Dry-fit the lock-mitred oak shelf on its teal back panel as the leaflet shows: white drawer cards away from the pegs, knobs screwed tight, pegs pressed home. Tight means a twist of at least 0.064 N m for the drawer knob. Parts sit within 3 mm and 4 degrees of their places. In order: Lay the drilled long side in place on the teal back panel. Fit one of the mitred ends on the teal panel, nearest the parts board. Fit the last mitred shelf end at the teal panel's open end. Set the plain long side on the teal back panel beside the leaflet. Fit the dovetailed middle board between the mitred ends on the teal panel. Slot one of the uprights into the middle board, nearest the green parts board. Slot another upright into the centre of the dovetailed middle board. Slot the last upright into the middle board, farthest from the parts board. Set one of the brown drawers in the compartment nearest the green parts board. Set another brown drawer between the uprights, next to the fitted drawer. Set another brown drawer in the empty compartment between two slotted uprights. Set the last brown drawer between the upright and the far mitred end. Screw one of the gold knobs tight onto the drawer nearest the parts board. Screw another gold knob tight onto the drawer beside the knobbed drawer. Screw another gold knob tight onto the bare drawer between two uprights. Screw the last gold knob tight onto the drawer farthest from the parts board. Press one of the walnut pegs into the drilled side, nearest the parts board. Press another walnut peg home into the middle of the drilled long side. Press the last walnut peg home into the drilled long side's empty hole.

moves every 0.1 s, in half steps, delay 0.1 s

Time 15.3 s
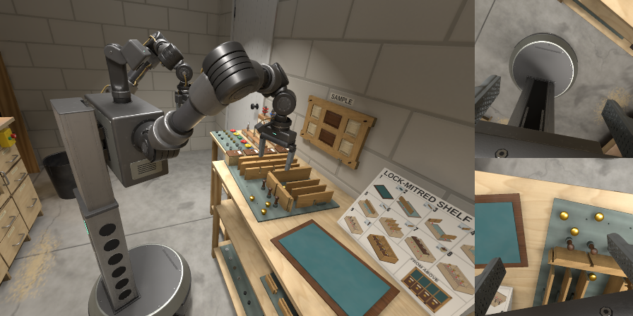C527 R543590424500600500430500571110e502513377 L446585504500600500570500429110e404509551

hold
R500496500 L500496500
R500488500e500488500 L500488500e500488500
R500476500e500476500 L500476500e500476500
R498462501e502462499 L500464500e501464502
R498454501e500456500 L498454501e500456500
R498444501e497448502 L498444501e496448498
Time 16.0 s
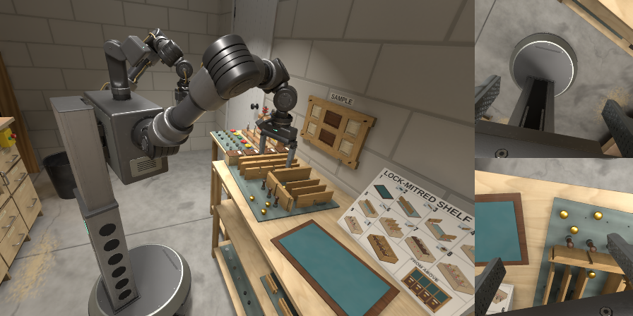C527 R544586424500600500430500571110e502508377 L446581504500600500570500429110e404505551

R500444500e497448502 L498444501e496448498
R499446498e497450502 L499446498e498450497
R499452498e498454501 L499452498e499454498
R500456500e500456500 L500456500e500456500
R500456500e500456500 L500456500e500456500
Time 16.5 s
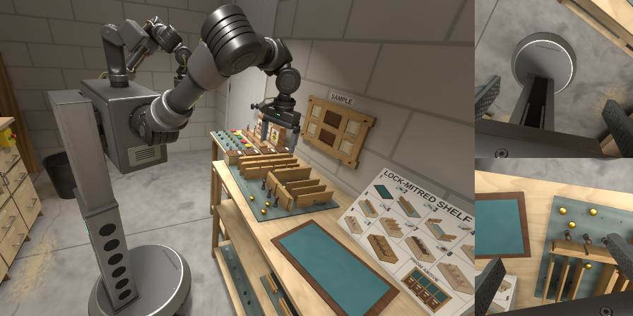C527 R543573424500600500430500571110e501496377 L446568504500600500570500429110e403493551

R500456500e502456499 L500458500e501456502
R498454501e500454500 L498456501e500454500
R498454501e500454500 L498454501e500454500
R500456500e500456500 L498456501e500456500
R500456500e500456500 L500456500e500456500
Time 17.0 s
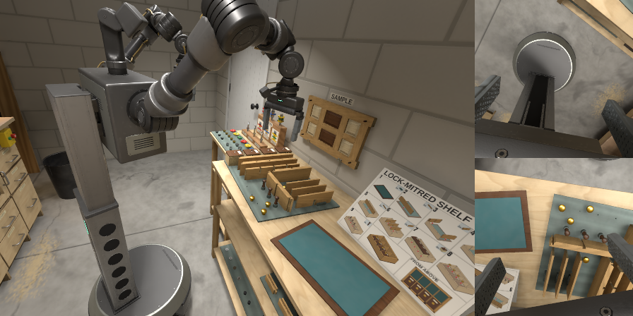C527 R543562424500600500430500571110e501485377 L446557504500600500570500429110e403482551

R500456500e502456499 L500456500e501456502
R500454500e500454500 L500454500e500454500
R500456500e500456500 L500456500e500456500
R500458500e500456500 L500458500e500456500
R498458501e502456499 L500458500e501456502
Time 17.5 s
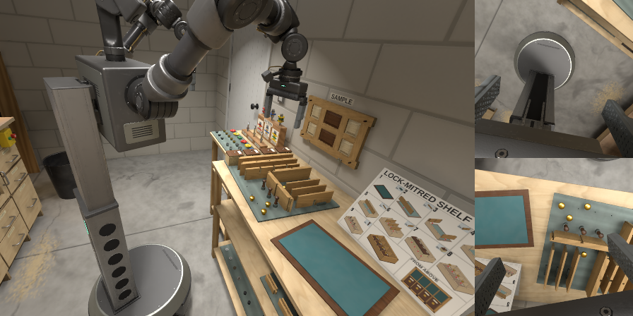C527 R544551424500600500430500571110e501474378 L446546504500600500570500429110e403471551

R498458501e503456498 L498460501e504456502
R500464500e505460497 L498466501e506460506
R500476500e505472497 L500476500e505472504
hold
hold
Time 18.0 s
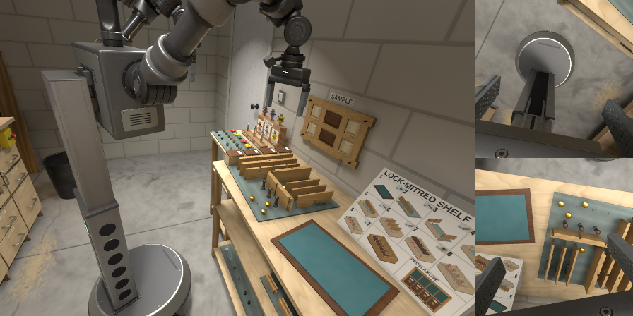C527 R543542424500600500430500571110e502464377 L446537504500600500570500429110e404461551

L500498500
hold
hold
hold
B500500498
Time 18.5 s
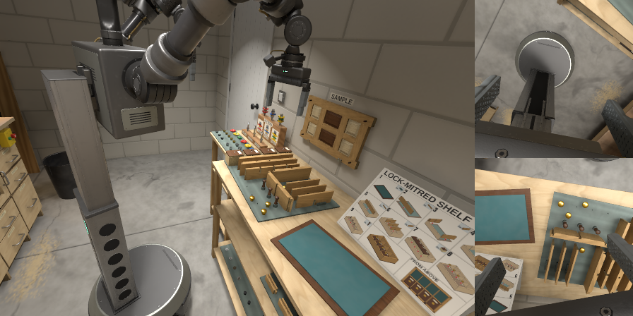C527 R543542424500600500430500571110e502464377 L446537504500600500570500429110e404461551

B500500490
B500500479
B500500467
R498500494 B500500457
B500500447
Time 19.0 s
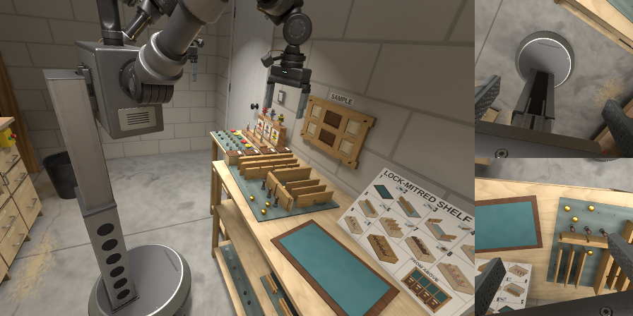C527 R541542414500600500435500576110e498464371 L449537500500600500565500424110e409461550

B500500439
R501498497 L501500497 B500500432
R499498498 B500500427
B500500422
B500500418
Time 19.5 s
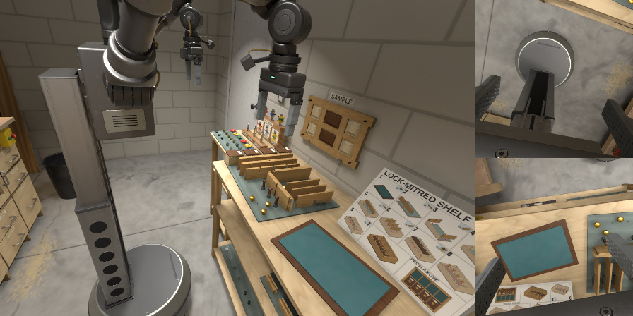C527 R528542378500600500455500589110e477464348 L460537483500600500545500411110e431461543

B500500419
L497498499 B500500418
B500500421
R498498501 B500500423
B500500429
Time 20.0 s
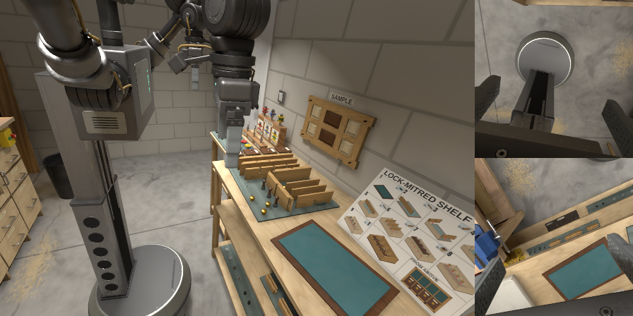C527 R500542339500600500483500599110e443464326 L466537460500600500517500401110e456461526

B500500437
B500500445
R502500503 B500500452
B500500462
R502498503 L501500504 B500500474
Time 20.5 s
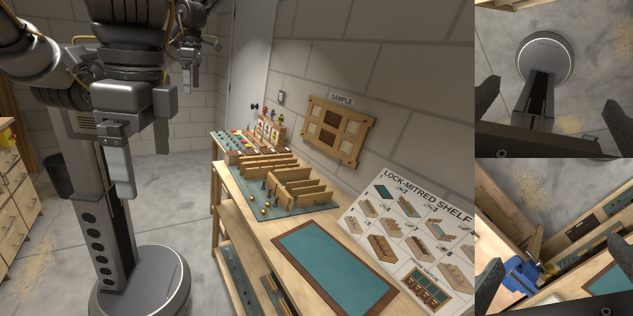C527 R474542318500600500504500600110e413464317 L466537444500600500496500400110e471461508

R502498503 B500500485
R503498505 B502500495
B511500499
B526500500
B541500500
